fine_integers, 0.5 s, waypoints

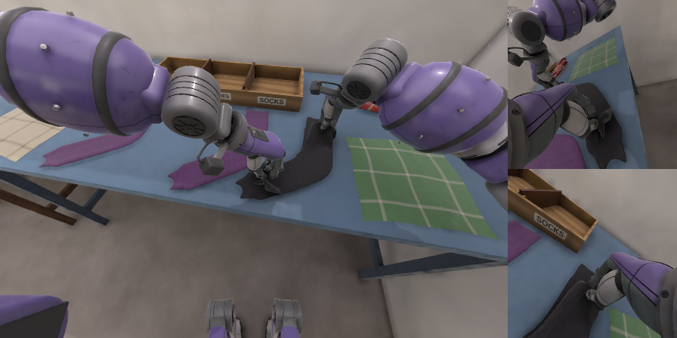R 593 -206 47, 0 0 -100, 97 -24 0, 0, tips 15 44 122, 21 58 126, 4 55 124, -12 52 122. L 417 -24 47, 0 0 -100, -32 95 0, 0, tips 17 -46 121, 22 -59 125, 4 -54 123, -12 -54 122. Base. Head 0 54. Camera 196 0 374, 59 0 -81, 0 -100 0
59274,-20612,4661,24710,19391,-99,0,1543,4371,12235,2065,5766,12556,386,5538,12437,-1242,5232,12173,41685,-2369,4678,5023,-31003,-8,0,1747,-4629,12127,2231,-5914,12478,425,-5428,12337,-1213,-5376,12170,0,0,0,-7,9426

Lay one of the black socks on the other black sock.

59708,-20227,2656,24702,19383,-70,0,1832,6505,11201,1989,4124,11912,467,5006,12209,-1243,5225,12174,42107,-1903,2643,5032,-31009,-13,0,1850,-6341,11294,1995,-4482,11933,448,-5033,12149,-1214,-5425,12170,-5,10,0,-18,9422
